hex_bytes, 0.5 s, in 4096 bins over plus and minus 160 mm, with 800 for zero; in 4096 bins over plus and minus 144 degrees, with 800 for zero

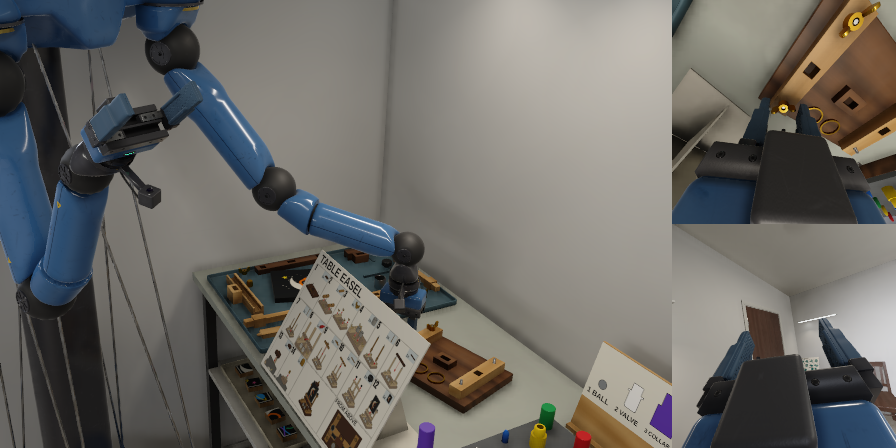R -212 213 857, 62 -59 -51, -64 0 -77, 94. L 174 869 1371, 0 100 1, 93 1 -37, 40. Base. Camera 943, 1 40 92, 100 -3 0

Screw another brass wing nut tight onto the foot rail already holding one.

8008008008008008000007FF8058058007FC4AC93E800800800
